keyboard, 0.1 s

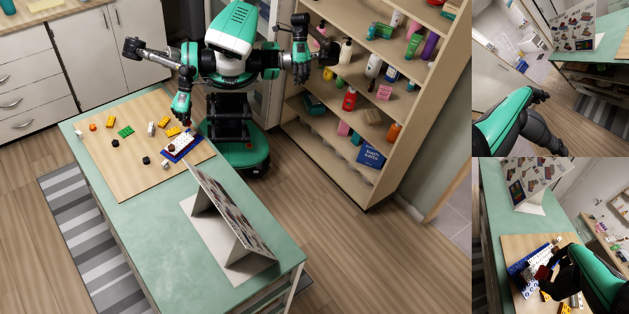R -202 1303 1259, -1 100 0, -27 0 -96, 14, tips 21 26 124, 19 66 125, 6 45 63, -10 43 56, -22 42 51. L 270 1135 1387, 0 100 -1, -6 1 100, 96, tips 15 12 123, 21 -106 124, 4 -106 125, -13 -107 122, -28 -104 102. Base. Camera 1412, 1 78 63, 100 -1 0

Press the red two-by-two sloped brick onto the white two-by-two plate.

R> d3 s1 q8 x14
